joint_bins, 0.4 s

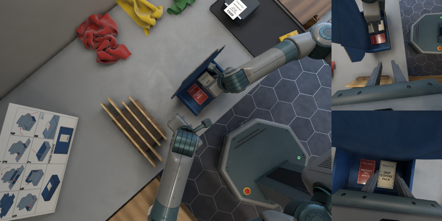R joints 75 -3 -88 86 61 -89 77, 586 170 782, 24 5 -97, 21 -98 0, 56. L joints 78 78 -75 126 90 -77 -32, 491 370 895, 18 -22 -96, -97 -20 -14, 34. Torso joints 625. Base. Camera 492 464 1858, 9 -6 -99, -52 -85 0

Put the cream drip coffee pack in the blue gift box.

128 128 128 128 128 128 128 141 128 128 128 128 128 128 128 68 128 128 128 128
